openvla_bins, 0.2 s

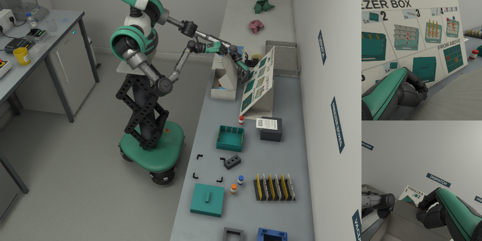R 272 -420 1924, 70 40 59, 71 -37 -59, 0, tips 15 41 124, 22 53 125, 6 52 125, -10 40 63, -21 39 58. L 397 -255 2038, -20 95 25, -90 -28 34, 0, tips 15 -41 124, 24 -50 125, 7 -50 125, -10 -41 60, -21 -40 55. Base. Camera 1329, -4 -71 -70

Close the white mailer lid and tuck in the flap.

126 129 129 121 151 105 0 128 129 127 128 128 127 128 128 127 128 128 126 129 129 126 128 128 128 128 128 128 0 128 128 128 128 128 128 128 128 128 128 128 128 128 128 128 128 128 128
